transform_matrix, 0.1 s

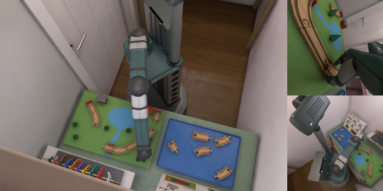R 275 406 811, -44 -1 -90, 3 -100 -1, 25, tips 15 18 124, 15 72 125, 6 45 62. Base. Camera 366 778 2308, -12 -38 -92, -86 51 -9
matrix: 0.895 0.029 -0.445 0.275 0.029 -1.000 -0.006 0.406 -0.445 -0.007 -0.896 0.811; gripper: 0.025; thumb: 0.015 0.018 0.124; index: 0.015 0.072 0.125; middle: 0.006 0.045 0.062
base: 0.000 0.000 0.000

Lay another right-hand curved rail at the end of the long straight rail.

matrix: 0.895 0.027 -0.446 0.275 0.028 -1.000 -0.004 0.407 -0.446 -0.009 -0.895 0.807; gripper: 0.010; thumb: 0.016 0.031 0.122; index: 0.017 0.059 0.122; middle: 0.006 0.045 0.063
